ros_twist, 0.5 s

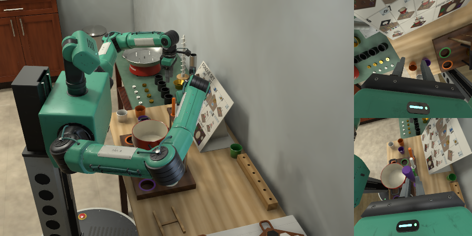R 469 64 370, -20 61 -77, 95 31 0, 13. L 382 474 253, 0 -1 -100, -25 -97 1, 44. Base. Camera 478 -1348 1309, -2 81 -58, 100 4 2

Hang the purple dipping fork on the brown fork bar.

right_twist: {linear: {x: 0.001, y: 0.001, z: -0.133}, angular: {x: 0.00, y: 0.00, z: 0.00}}
right_gripper: {position: 0.000}
left_twist: {linear: {x: 0.000, y: 0.000, z: 0.000}, angular: {x: 0.00, y: 0.00, z: 0.00}}
left_gripper: {position: 0.044}
cmd_vel: {linear: {x: 0.000, y: 0.000}, angular: {z: 0.000}}
